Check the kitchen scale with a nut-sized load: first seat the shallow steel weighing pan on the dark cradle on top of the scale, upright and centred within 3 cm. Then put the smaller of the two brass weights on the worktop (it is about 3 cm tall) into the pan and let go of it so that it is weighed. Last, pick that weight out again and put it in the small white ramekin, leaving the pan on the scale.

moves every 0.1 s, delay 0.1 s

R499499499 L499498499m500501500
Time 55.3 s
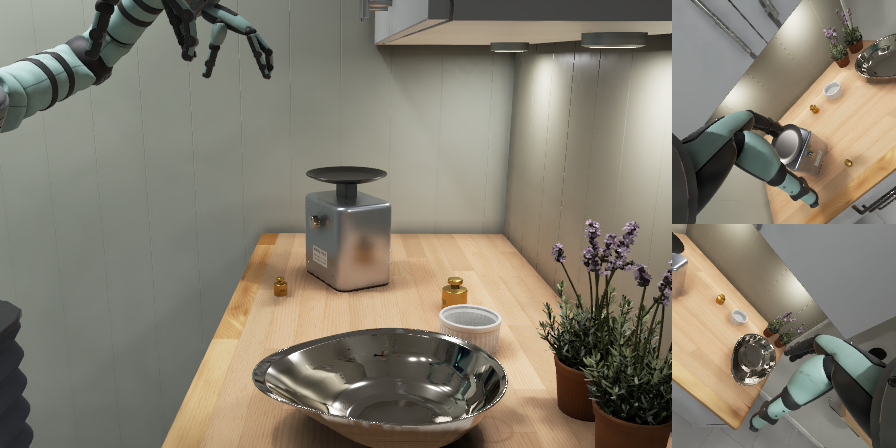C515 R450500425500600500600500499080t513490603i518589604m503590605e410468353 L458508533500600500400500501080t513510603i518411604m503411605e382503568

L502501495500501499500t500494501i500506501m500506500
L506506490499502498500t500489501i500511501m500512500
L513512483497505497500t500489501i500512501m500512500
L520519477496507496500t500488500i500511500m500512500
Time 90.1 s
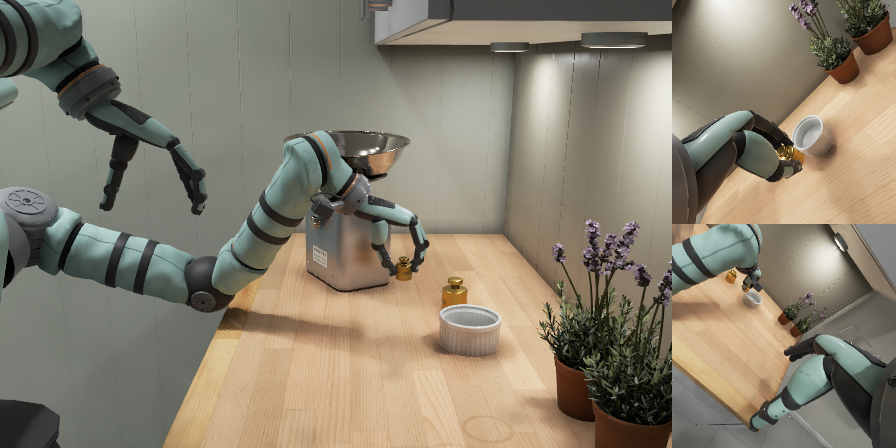C515 R450540425500600500600500499080t513490603i518589604m503590605e417505351 L524575479521598502402521494017t513476604i518446605m503446605e447590502

L497499500
hold
hold
L506500499
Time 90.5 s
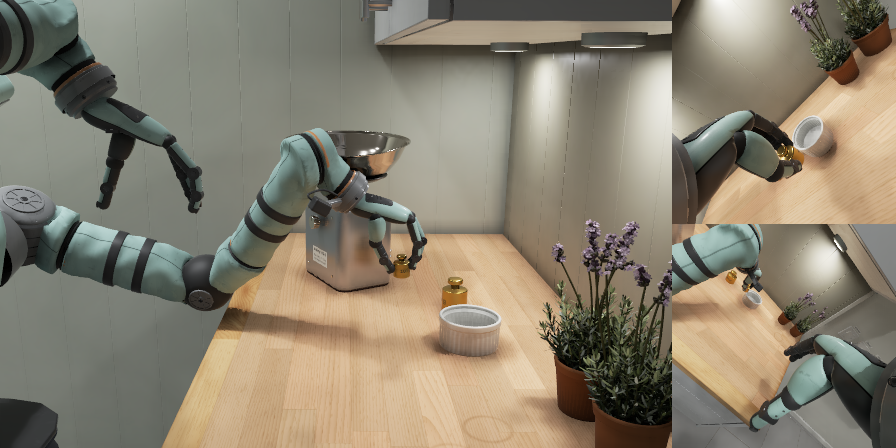C515 R449540425500600500600500499080t513490603i518589604m503590605e417505351 L524575479521598502402521494017t513476604i518446605m503446605e447589502

R499499500 L513498498
L523497497
L532497496
L538499497
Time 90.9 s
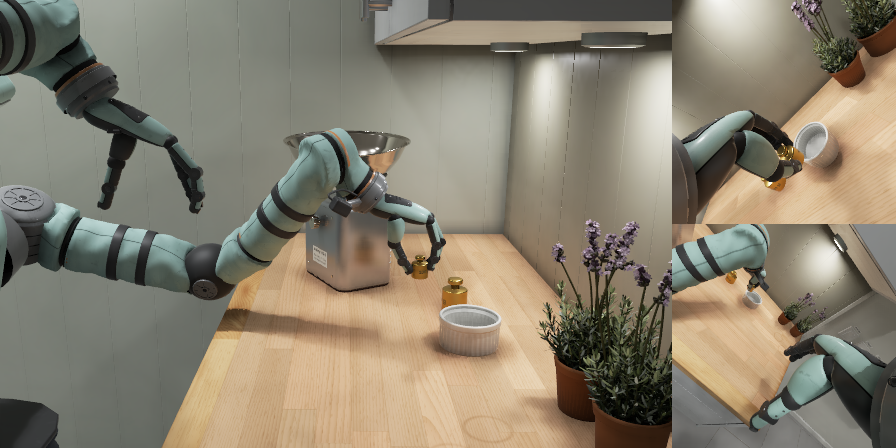C515 R449540425500600500600500499080t513490603i518589604m503590605e417505351 L532575478520598502402520494017t513476604i518446605m503446605e449585501

L539502497
L531509498
L520516499
L510518499
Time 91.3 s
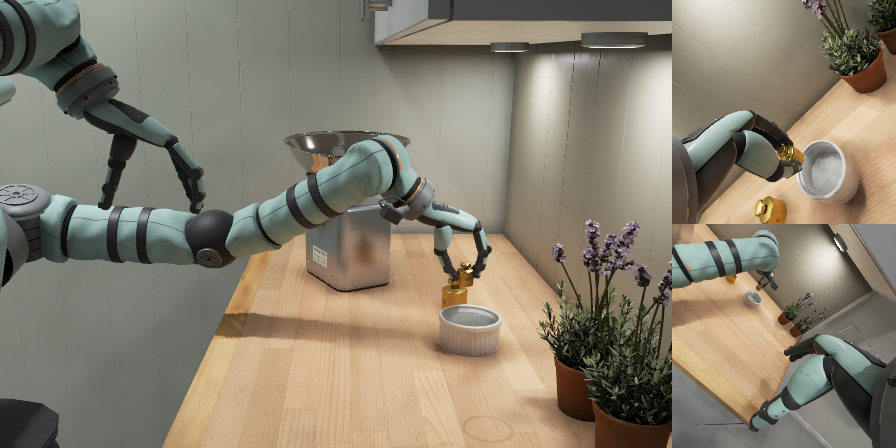C515 R450540425500600500600500499080t513490603i518589604m503590605e417505351 L548578476520598502402520494017t513476604i518446605m503446605e451570497

L502515500
L499509501
hold
hold
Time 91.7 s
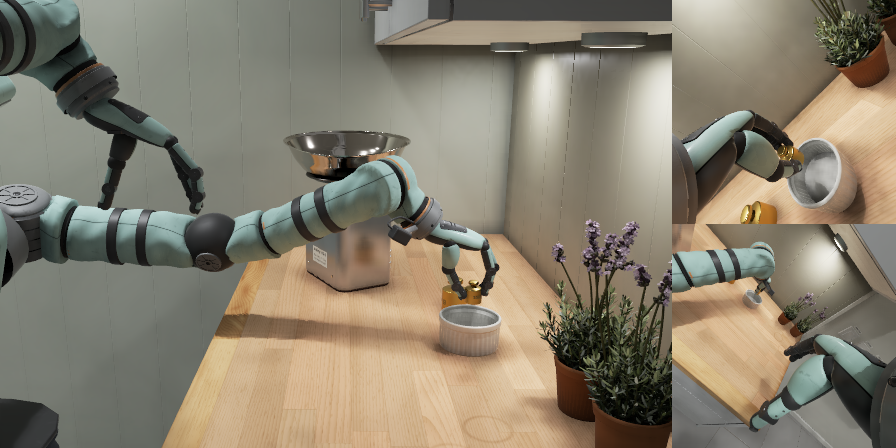C515 R450540425500600500600500499080t513490603i518589604m503590605e417505351 L550584477521598502402521494017t513476604i518446605m503446605e451571496

hold
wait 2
L497499501
hold
hold
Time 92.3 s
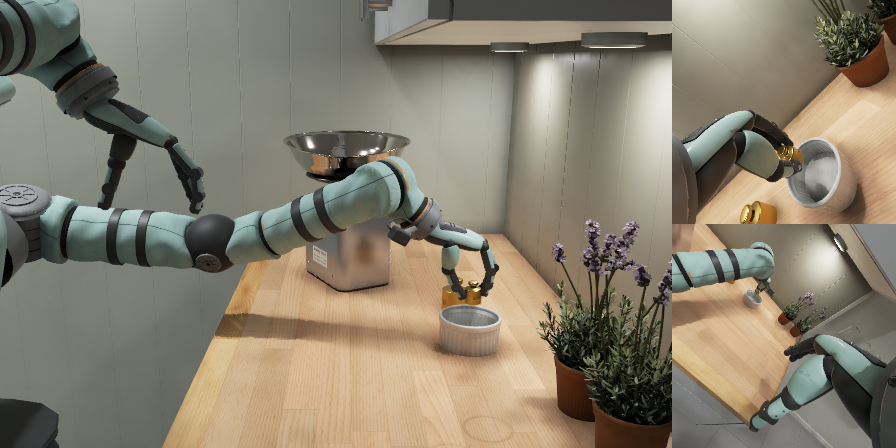C515 R450540425500600500600500499080t513490603i518589604m503590605e417505351 L550584477521598502402521494017t513476604i518446605m503446605e451571496

L497506500
L497513500t501484495m501506497
L498516500
L499515500
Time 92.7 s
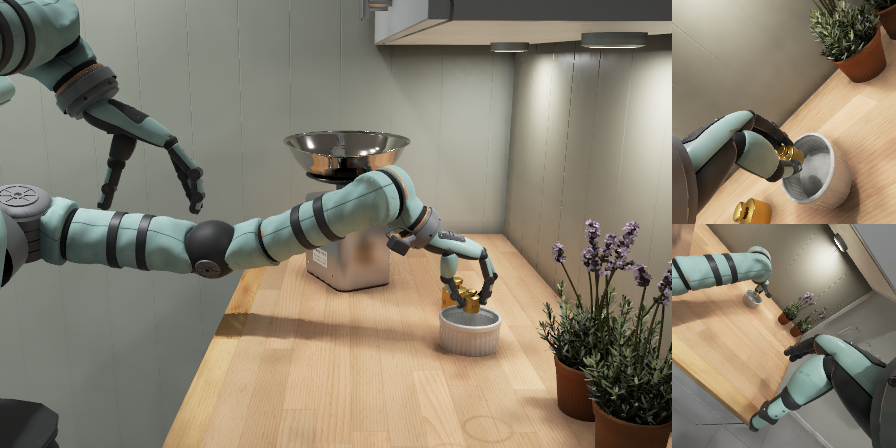C515 R450540425500600500600500499080t513490603i518589604m503590605e417505351 L549588477521598502402521494017t513477604i518446605m503446605e451574497

L498515500
L497514500
L497513500
L498510500
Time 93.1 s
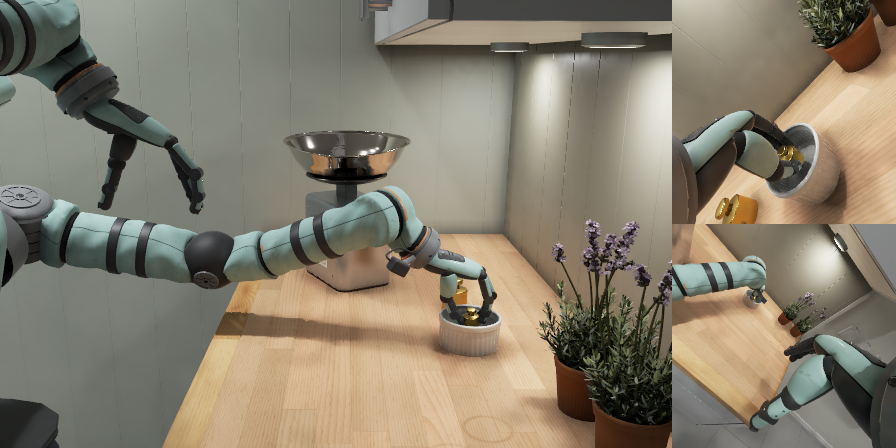C515 R450540425500600500600500499080t513490603i518589604m503590605e417505351 L550595477521598502402521494017t513477604i518446605m504446605e450578497

L498506500
hold
hold
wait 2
Lt501487497i500508498m500504499
